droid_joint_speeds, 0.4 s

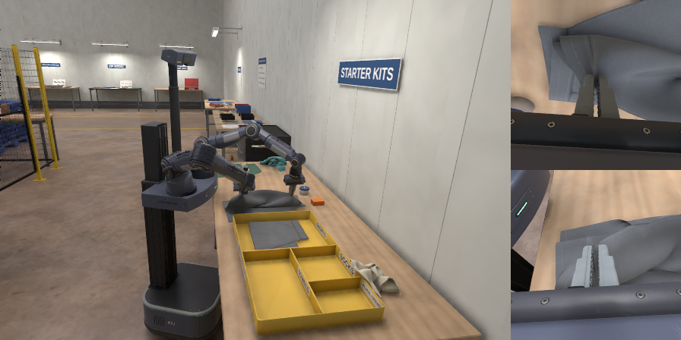R joints 34 58 43 110 -2 45 -107, 361 -14 960, -33 79 -52, 92 38 0, 6. L joints -11 72 -5 46 -27 77 -40, 620 142 906, -14 22 -96, -87 -50 1, 4. Torso joints 581. Base. Camera 786 -1609 1594, -21 93 -30, 97 22 2

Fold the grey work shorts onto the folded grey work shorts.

[0.11, 0.10, -0.10, -0.19, -0.13, 0.18, -0.16, 0.94, -0.01, 0.15, 0.00, -0.17, 0.02, 0.03, 0.07, 0.98, 0.000, 0.000, 0.000, 0.000]
